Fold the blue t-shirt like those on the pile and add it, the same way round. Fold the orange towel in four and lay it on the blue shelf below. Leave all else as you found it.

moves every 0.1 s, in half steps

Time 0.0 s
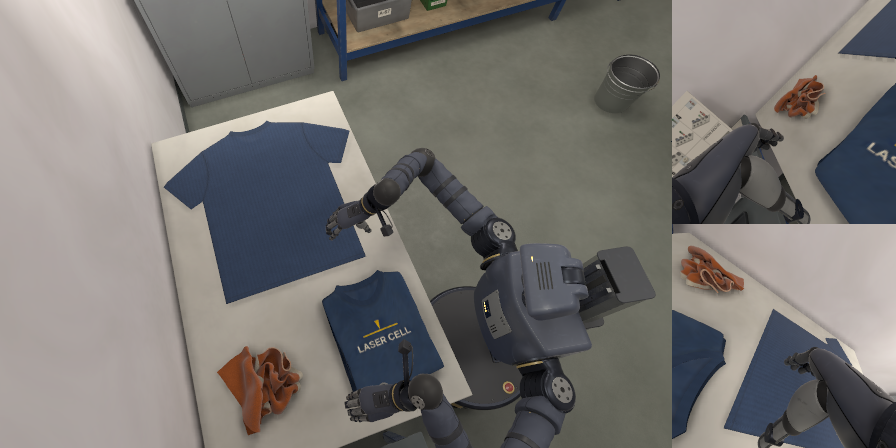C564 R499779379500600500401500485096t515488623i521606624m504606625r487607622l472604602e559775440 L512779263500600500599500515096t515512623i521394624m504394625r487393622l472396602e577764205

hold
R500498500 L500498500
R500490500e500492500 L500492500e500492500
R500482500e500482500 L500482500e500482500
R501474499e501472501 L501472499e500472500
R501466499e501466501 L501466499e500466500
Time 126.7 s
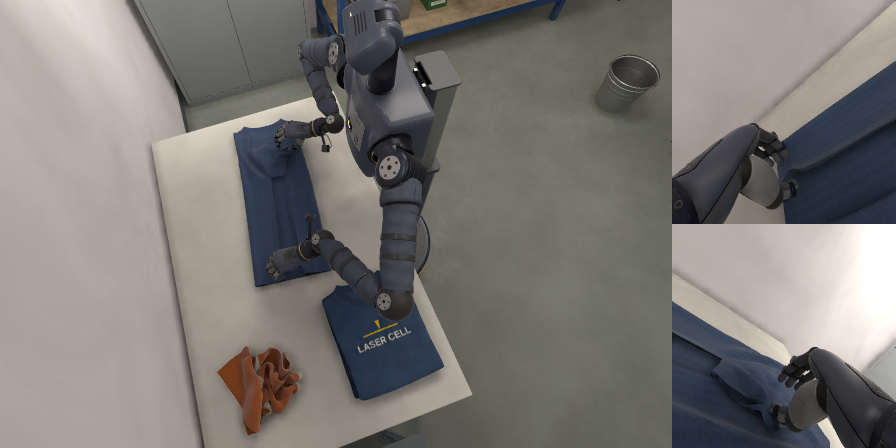C564 R439807483447585500415447500031t515524624i521570625m504570625r487571621l472572609e464765560 L441812364475597494594526520032t515477624i521430625m504430625r487429622l473427609e526742315

R497488497500496506500t500498500i500502500m500502500r500502500l500502500 L503486503503502494500t500502500i500498500m500498500r500498500l500498500
R493488496500494503500t500498500m500502500 L503486503503504494500l500498500
R490490493499492501500t500497500i500503500m500503500r500503500l500503500 L504486502502504493500t500502500i500498500m500498500r500498500l500498500
R480492488500492497500 L506486500500504494500l500498500
R471494481500490494500t500496500i500503500m500503500r500503500l500503500 L507486502500506494500t500503500i500498500m500498500r500498500l500498500
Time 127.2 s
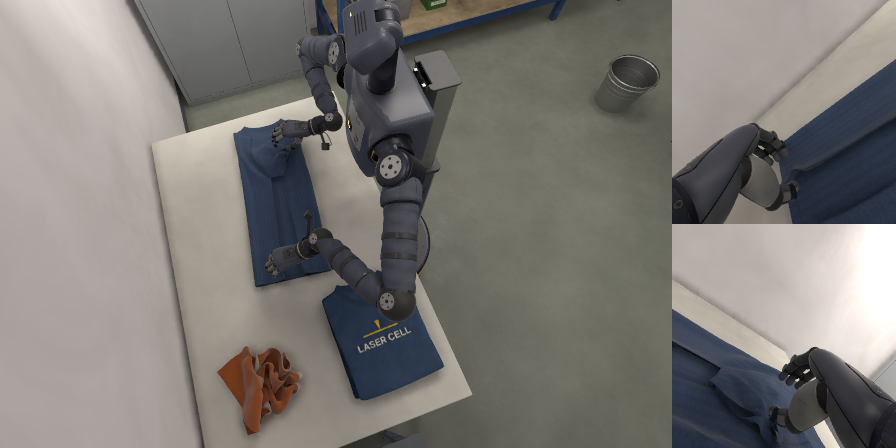C564 R437805481446584497416445495038t515521624i521573625m504573625r487574621l472576609e463763561 L443809365480598496596520518037t515479624i521427625m504427625r487426622l472424609e527739314

R462494475502488493500 L507488502500508494500i500498500
R457494472502488490500t500497500i500503500m500503500r500503500l500503500 L507490502500508494500t500503500i500497500m500498500r500498500l500498500
R457492469500486489500 L510492502502508496500i500498500
R461492468500484489500t500497500i500503500m500503500r500503500l500503500 L514492500502510496500t500502500i500498500m500497500r500497500l500497500
R465492467502482487500 L516492499500514494500r500498500l500498500
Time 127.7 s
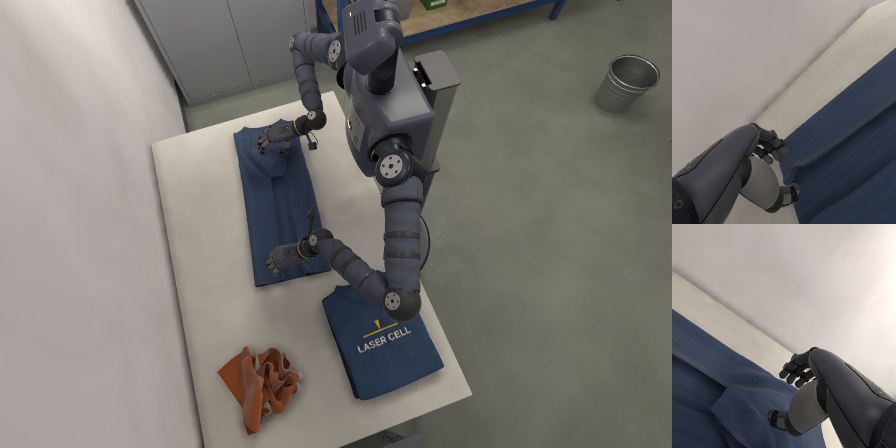C564 R426803473454589491413454483046t515517624i521577625m504577625r487578621l472580609e457758560 L446806365485599498598515510044t515483624i521424625m504424625r487423622l472421609e530736313

R467490465503478486500t500497500i500502500m500502500r500502500l500502500e472470494 L517490498500518494500t500502500i500498500m500498500r500498500l500498500
R468490461505476485500 L521490496502520496500
R471490458508474482500t500498500i500502500m500502500r500502500l500502500 L523492495502522496500t500503500i500498500m500498500r500498500l500498500
R473490454508472482500 L526494495499524496500
R474490450508472482500t500498500i500502500m500502500r500502500l500502500 L526494495499524496500t500502500i500498500m501498500r500498500l500498500
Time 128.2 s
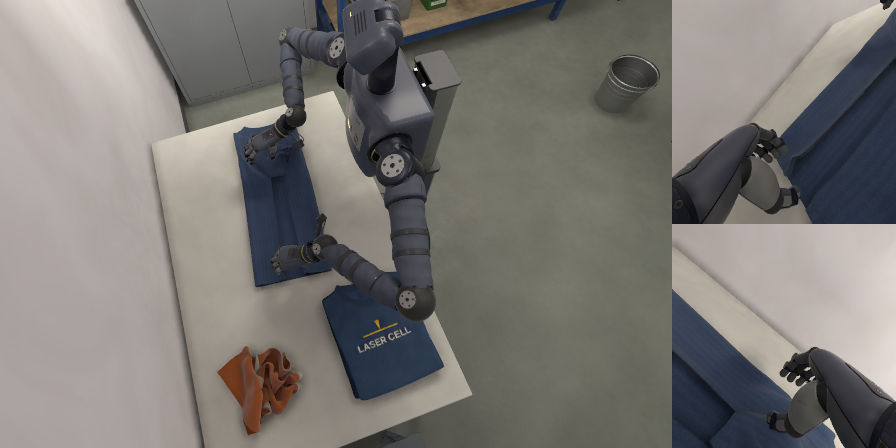C564 R418801462471595488413469461052t515513624i521580625m504580625r487581621l472583609e449751558 L452804365489599501599511490050t515486624i521421625m503421625r487421622l472418609e538729312

R477492447509470480500 L526494495499526496500r500498500
R479492446510468482500 L526494495500528497500t500502500i500498500m500498500r500498500l500498500
R484492443509470486500 L527494496500530497500
R487496440507470487500e456480454 L527496496500530497500r500499500
R489498436509470489500 L524496499500528497500i500499500
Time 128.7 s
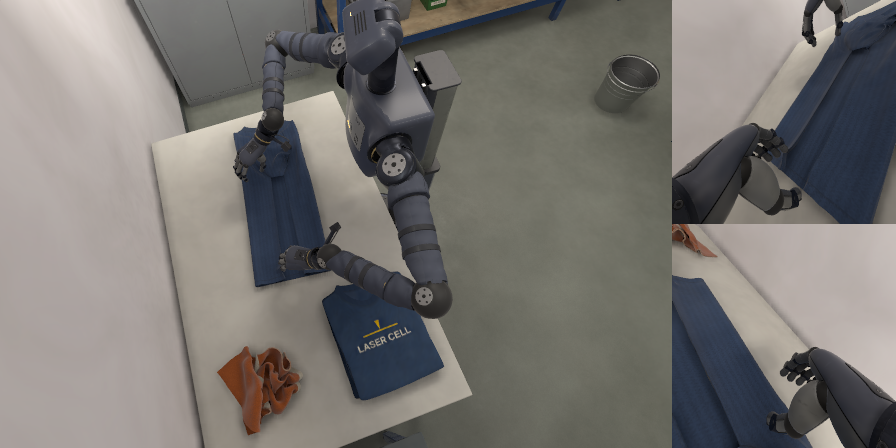C564 R414799446489599491425486435054t514512624i521581625m504581625r487582621l472584609e437746547 L459802364492600502593508464054t515488624i521419625m504419625r487418622l472416609e546724313

R490498432510470490500 L521498502499528499500
R493500426510468490500 L520500503499528499500
R495500422509468492500 L520500503500530500500
R499500418507468493500 L520502506500532500500
R501500414509468495500 L520502506500532500500
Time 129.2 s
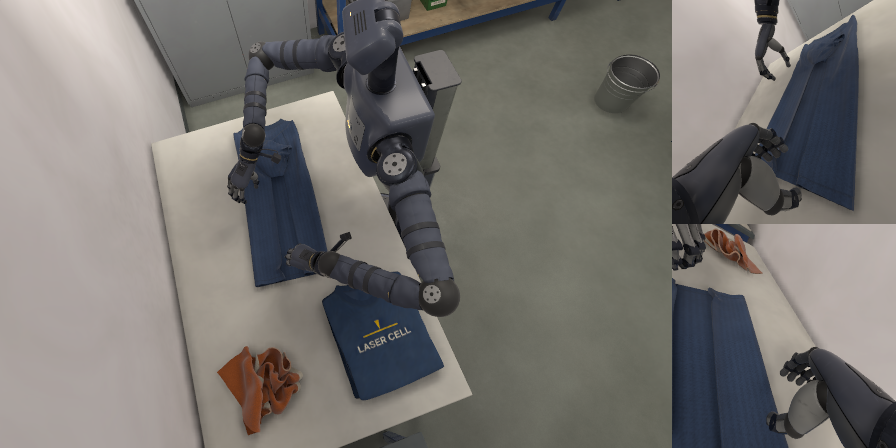C564 R412799426499600499448499415054t514512624i521581625m504581625r487582621l472584609e426743528 L465802365494600504580507440054t515488624i521418625m504418625r487418622l472416609e549722313

R504500414509470495500e470482407 L518504508500534500500
R506500414507470496500 L520506509500536500500
R508498418506470497500 L518506510500538500500
R510498421504472499500 L518506510500536500500
R513500424503474500500 L518506510501534499500
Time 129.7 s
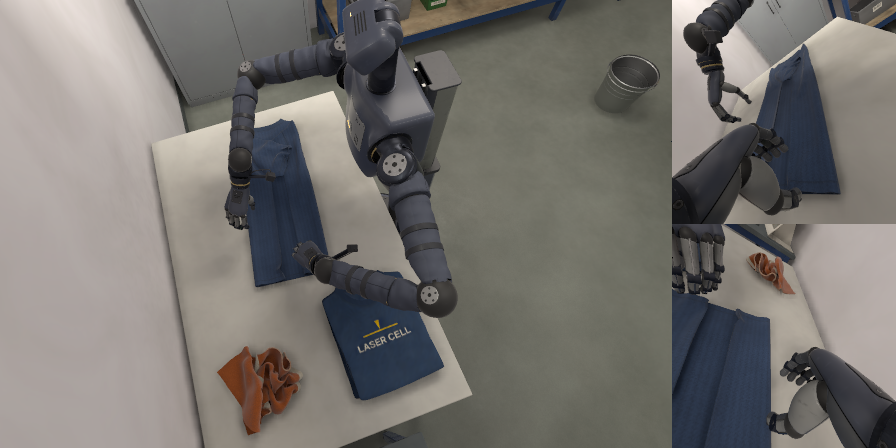C564 R414799403502600506474507404054t514512624i521581625m504581625r487582621l472584609e421739503 L470804367495600505556507417054t515488624i521418625m504418625r487418622l472416609e548723313

R516500427501474501500 L517506509500534500500
R517502428500474500500 L514508509500532500500
R519504430499474501500e510498427 L513508507500528500500
R520508431499474501500 L511508506499524499500
R520508431499474501500 L508508506499520499500
